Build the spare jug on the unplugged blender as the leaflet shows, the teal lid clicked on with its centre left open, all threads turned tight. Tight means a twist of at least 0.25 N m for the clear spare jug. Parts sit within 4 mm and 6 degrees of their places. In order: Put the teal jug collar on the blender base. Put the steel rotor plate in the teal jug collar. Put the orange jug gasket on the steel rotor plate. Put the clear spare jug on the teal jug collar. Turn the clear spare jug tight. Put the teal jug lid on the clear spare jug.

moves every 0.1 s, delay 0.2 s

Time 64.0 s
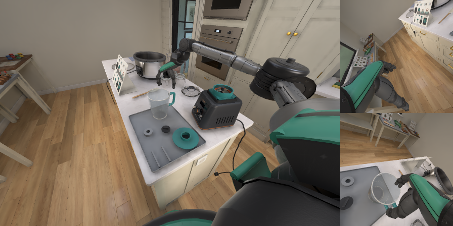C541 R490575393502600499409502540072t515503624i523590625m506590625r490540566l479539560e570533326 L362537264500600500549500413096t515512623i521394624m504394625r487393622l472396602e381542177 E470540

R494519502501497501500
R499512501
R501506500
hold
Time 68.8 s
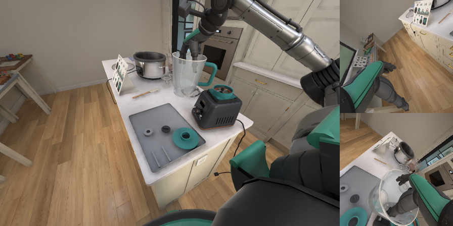C541 R524537371499600500468499595090t515498626i524606624m507600627r490540566l479539560e598526307 L362537264500600500549500413096t515512623i521394624m504394625r487393622l472396602e381542177 E470540

R549494514499517499500i500501500
R548495514499516499500t505459480
R548494515500516499500
R548494515500517499500t506459480
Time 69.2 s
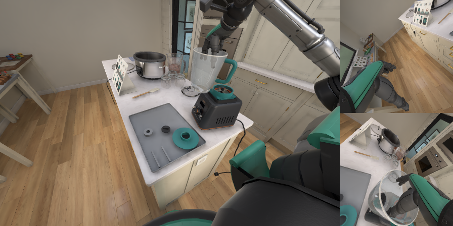C541 R545535377500600500492500600090t515498626i523606624m507600627r490540566l479539560e603528302 L362537264500600500549500413096t515512623i521394624m504394625r487393622l472396602e381542177 E470540

R548494514500516500500m497534486
R542495512500514500500
R534495509500512499500m497535486
R522496506500508499500
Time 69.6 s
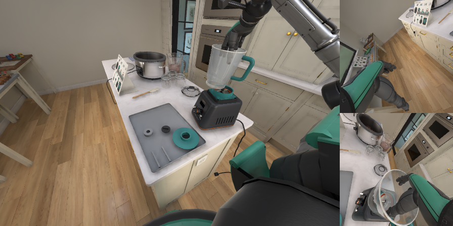C541 R565533383499600500515500599090t516498626i523606624m506600627r490540566l479539560e605529300 L362537264500600500549500413096t515512623i521394624m504394625r487393622l472396602e381542177 E470540

R512497503501504499500
R504498501m498536486
R501499500i501501500
R500499500500500500500t506459479
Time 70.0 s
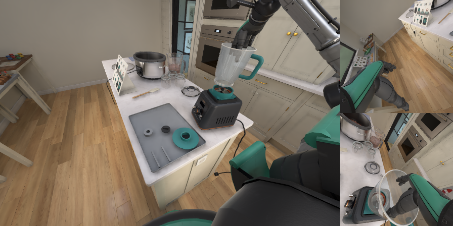C541 R572532385500600500523500597090t515498626i523606624m506600627r490540566l479539560e605529300 L362537264500600500549500413096t515512623i521394624m504394625r487393622l472396602e381542177 E470540

hold
Ri500501500
hold
hold
Rm498536486
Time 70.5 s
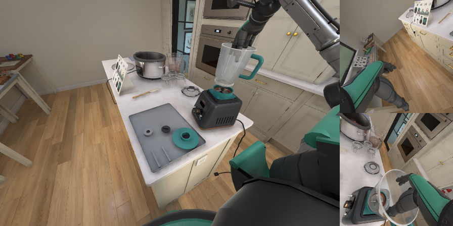C541 R572532385500600500523500597090t516499626i524606624m506601627r490540566l479539560e605529300 L362537264500600500549500413096t515512623i521394624m504394625r487393622l472396602e381542177 E470540

hold
hold
hold
R499507500499501498500m498534485
R498514501498501496500t504458478
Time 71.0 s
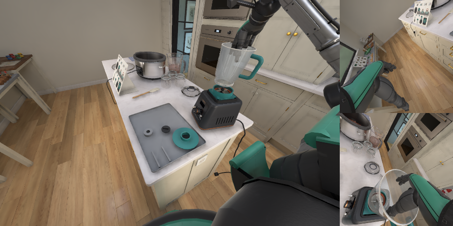C541 R572532385500600500523500597090t516499626i524606624m506602627r490540566l479539560e605529300 L362537264500600500549500413096t515512623i521394624m504394625r487393622l472396602e381542177 E470540

R499516502498501495500t503458479m498533486
R500512502
R500509501499501498500t503458479
R501507500t503458479
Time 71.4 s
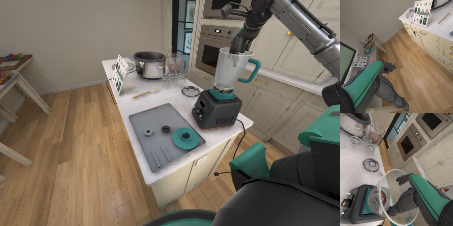C541 R572538386506600498524501597090t515499626i524606624m506602627r490540566l479539560e605530300 L362537264500600500549500413096t515512623i521394624m504394625r487393622l472396602e381542177 E470540

R501506500500500500500m498533486
R501506500
R501506500t505459480
R500505499
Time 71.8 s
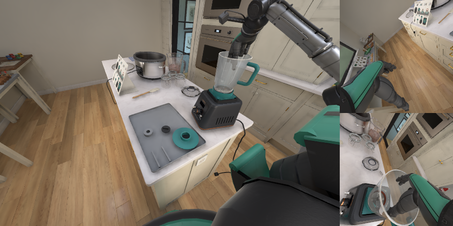C541 R572542386506600498525501597090t514499626i524606624m506601627r490540566l479539560e606530299 L362537264500600500549500413096t515512623i521394624m504394625r487393622l472396602e381542177 E470540

R499503499t504459479
hold
hold
R500501500499510500500t505459479
